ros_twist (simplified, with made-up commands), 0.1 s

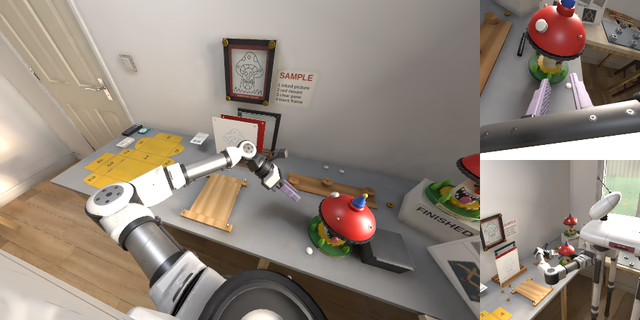R 615 -52 959, -13 -85 -51, -88 -13 45, 33. Base. Head 18 43. Camera 249 26 1417, 70 23 -68, 31 -95 0

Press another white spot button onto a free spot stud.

twist: {linear: {x: -0.090, y: -0.011, z: -0.107}, angular: {x: 0.11, y: -0.42, z: -0.57}}
gripper: {position: 0.033}
cmd_vel: {linear: {x: 0.000, y: 0.000}, angular: {z: 0.00}}
head: {pan: 0.00, tilt: 0.00}
